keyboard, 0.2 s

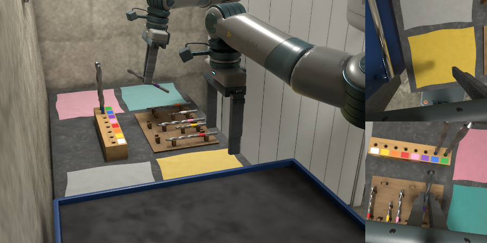R -116 428 1275, -19 98 -6, -29 0 96, 12. L 87 423 862, 0 100 0, -29 0 96, 128. Camera 1378, 0 41 91, 100 1 0

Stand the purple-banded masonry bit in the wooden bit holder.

R> a9 r9 s7 k2 j7 x12
